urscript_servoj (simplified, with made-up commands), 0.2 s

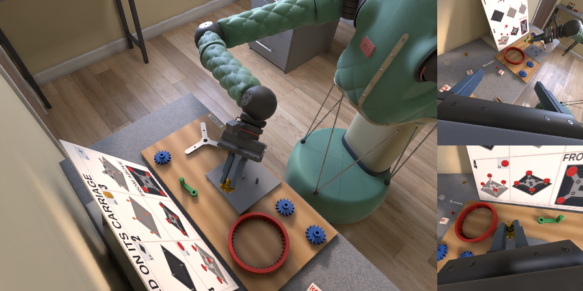R joints 76 17 -73 109 -138 70 49, 757 227 95, 59 52 -62, 66 -75 0, 17. L joints 49 122 -48 120 -26 45 -57, 522 605 251, 62 -53 -57, -65 -76 0, 110. Torso joints 446. Camera 913 569 757, -21 -55 -81, -93 36 -1
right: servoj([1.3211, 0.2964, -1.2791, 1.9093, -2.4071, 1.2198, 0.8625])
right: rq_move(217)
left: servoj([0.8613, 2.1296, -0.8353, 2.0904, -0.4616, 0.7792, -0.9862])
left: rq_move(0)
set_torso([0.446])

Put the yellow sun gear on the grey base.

right: servoj([1.3114, 0.3176, -1.2830, 2.0071, -2.4627, 1.3181, 0.9704])
right: rq_move(255)
left: servoj([0.8604, 2.1288, -0.8352, 2.0897, -0.4621, 0.7792, -0.9861])
